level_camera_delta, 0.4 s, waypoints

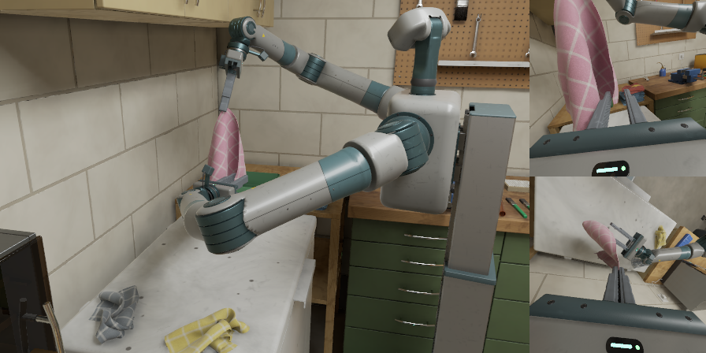R -128 211 1367, -23 91 -35, 5 -34 -94, 2. L -80 433 1336, 44 0 90, 90 0 -44, 31. Base. Camera 665, 0 30 95, 100 -1 0

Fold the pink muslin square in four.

R500500500500500500498 L502500504500500500500 B500500500
